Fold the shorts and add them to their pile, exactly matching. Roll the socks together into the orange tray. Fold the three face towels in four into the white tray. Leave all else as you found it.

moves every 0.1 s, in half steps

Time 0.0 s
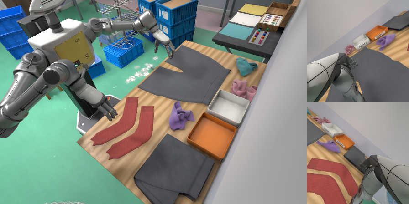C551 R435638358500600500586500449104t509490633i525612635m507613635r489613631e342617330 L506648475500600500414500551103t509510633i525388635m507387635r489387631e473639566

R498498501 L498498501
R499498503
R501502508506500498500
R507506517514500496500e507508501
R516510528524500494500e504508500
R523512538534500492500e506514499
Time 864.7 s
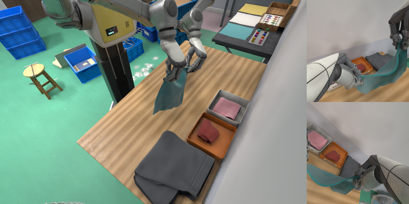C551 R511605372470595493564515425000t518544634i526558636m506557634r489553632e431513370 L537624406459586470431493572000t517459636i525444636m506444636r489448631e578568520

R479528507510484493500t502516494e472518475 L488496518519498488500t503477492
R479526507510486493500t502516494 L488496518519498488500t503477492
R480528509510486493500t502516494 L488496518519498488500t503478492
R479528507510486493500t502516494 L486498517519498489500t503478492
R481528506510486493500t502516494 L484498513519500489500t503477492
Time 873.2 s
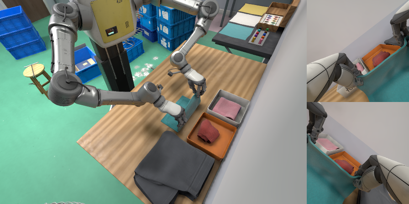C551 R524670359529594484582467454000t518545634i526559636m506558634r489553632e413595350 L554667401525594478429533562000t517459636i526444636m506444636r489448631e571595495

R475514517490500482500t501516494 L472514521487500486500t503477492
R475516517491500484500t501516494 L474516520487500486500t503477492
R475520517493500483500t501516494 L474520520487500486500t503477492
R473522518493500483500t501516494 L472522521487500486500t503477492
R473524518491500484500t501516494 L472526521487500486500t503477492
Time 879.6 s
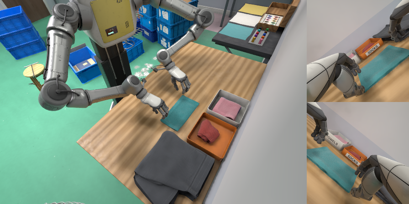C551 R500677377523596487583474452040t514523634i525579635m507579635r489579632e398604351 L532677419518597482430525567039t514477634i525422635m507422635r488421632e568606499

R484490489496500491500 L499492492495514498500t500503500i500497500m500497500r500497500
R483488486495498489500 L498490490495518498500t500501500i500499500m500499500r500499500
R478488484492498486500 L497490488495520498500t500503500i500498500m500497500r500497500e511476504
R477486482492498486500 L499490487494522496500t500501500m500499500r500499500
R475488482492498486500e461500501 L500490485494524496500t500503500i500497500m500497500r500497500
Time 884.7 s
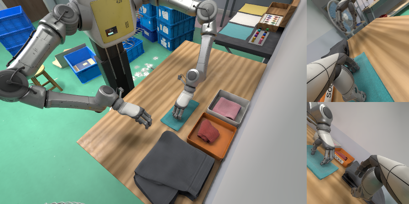C551 R480664355535592484583461461040t514523634i525579635m507579635r489579632e366587350 L528690389498600499556502583069t512492634i525406635m506407636r488406632e565587474

L503500507500502500500t501487499i499508500m500504499
L503500507t501482499i499511500m500506500r500504500
L503500507t501483498i499511499m500507500r500505500
L503500507t500486498i500510499m500508500r500507500
L505500507t500491498i500508499m500508499r500509500
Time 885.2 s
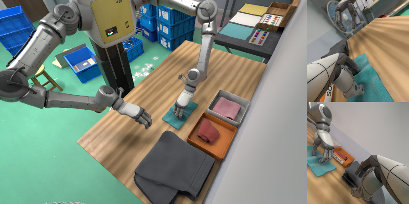C551 R480664355535592484583461461040t514523634i525579635m507579635r489579632e366587350 L529690390498600499557502582038t515472633i524420635m506415635r488415632e566587475

L505498507t499497500m500506500r500507500
L505498507498502501500t498502501i500501500m500503500r500503500
L503500507t498507502i501498501m500500501r500499500
L503500507t498509502i501496501r500497500
L502498506t499507501i501499501m500502501r500499500
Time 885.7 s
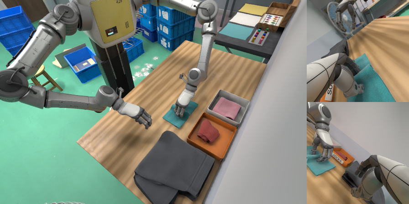C551 R480664355535592484583461461040t514523634i525579635m507579635r489579632e366587350 L530690391498600498558503582037t515474634i525422635m506419635r488420632e566588477

L502500506r500501500
R501498502 L503500507500502500500t500501500i500501500m500502500r500502500
L503500507t500499500i500501500r500504500
L505500507t500493499i499505499m500503499r500506500
L505500507498502501500t501487498i499508499m500504499
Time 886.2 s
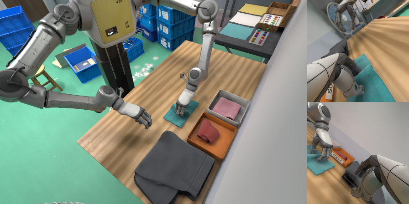C551 R480664355535592484583461461040t514523634i525579635m507579635r489579632e366587350 L531690392498600498558503581036t514474634i525423635m506421635r488424632e567588478

L505500507t501483496i499510498m500506498r500504500
L503500507t501486497i499508498m500505499r500503500
L502500506500502500500t500490498i500506499m500505500r500503500
L502500506t499494499i500505499m500504500r500503500
L503498507498502501500t499495498i500505499m500504499r500504500
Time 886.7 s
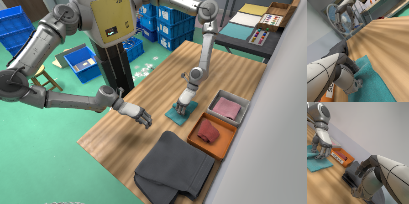C551 R480664355535592484583461461040t514523634i525579635m507579635r489579632e366587350 L532690393497600497560504580011t517458631i524432634m506429634r488430632e567589479

L503498507t499494498i500506499m500504499r500504500
L505500507t499495499
L504500505t499495499r500502500
L504498505499500503500t500494498i499506499m500503500r500502500
Lt500494498r500502500
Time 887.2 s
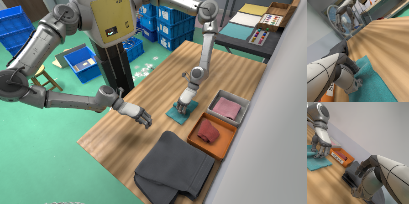C551 R480664355535592484583461461040t514523634i525579635m507579635r489579632e366587350 L533690394497600496560505580008t518457631i525434634m506432634r488434632e568590481

L502500504t500493498i499507498m500503500r500502500
Lt500492498m500504499r500502500
Lt500492498i499507498
Lt500492497r500502500
Lt500492497i499508498m500504499
Lt500492497
Lt500491497
Lt500491497m500504499r500501500
Lt500491497
Lt500491497i499508498r500502499
Lt500490497m500504499
Lt500490497
Lt500490496i499509497m500505498r500501500
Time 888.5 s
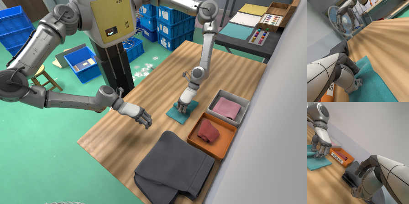C551 R480664355535592484583461461040t514523634i525579635m507579635r489579632e366587350 L533690394496600496560506580006t517457632i524435635m507434635r488439631e568590482

Lt500489496
Lt500489496r500501500
L499500503503500497500t500491497i500508497m500504499
L499500503509500492500t499498499i500504498m500502499r500498500
L498500501515500489500t499506501i500499500m499500500r500495500
L497498499518500486500t499508502i500498501m500499501r500494500
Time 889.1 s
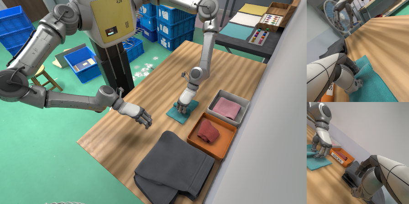C551 R480664355535592483583461461040t514523634i525579635m507579635r489579632e366587350 L533690394500600502560499580008t517459633i525435635m507434635r488437631e567585476

L497496499520500485500t498509502i500496501m500497501r500494500
L497496499521500484500t499508501i500495500m500496500
L499496503516500487500t499506500i500494500m500495500r500497500
L502496504508500492500t500502500i501494500m500495500r500497500
L503498507t500501500i501494501m500495501r500497500
